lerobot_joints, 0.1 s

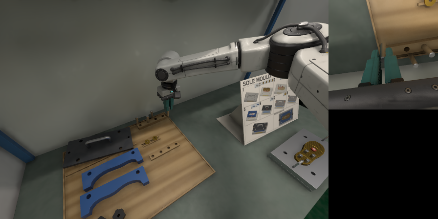R joints 51 96 -109 91 96 -71 44, 901 -150 113, 0 -1 -100, 9 100 -1, 12. Torso joints 462. Base. Head -35 42. Camera 511 147 540, 61 -42 -67, -57 -82 0
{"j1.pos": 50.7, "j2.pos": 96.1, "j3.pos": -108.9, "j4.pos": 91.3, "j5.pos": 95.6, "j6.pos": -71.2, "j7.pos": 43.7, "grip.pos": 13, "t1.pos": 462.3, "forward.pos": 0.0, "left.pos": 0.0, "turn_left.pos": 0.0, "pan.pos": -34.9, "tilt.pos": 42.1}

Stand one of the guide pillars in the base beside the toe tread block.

{"j1.pos": 59.6, "j2.pos": 99.3, "j3.pos": -108.9, "j4.pos": 104.7, "j5.pos": 94.6, "j6.pos": -69.8, "j7.pos": 47.7, "grip.pos": 0, "t1.pos": 462.2, "forward.pos": 0.3, "left.pos": 0.0, "turn_left.pos": 0.0, "pan.pos": -34.8, "tilt.pos": 42.1}
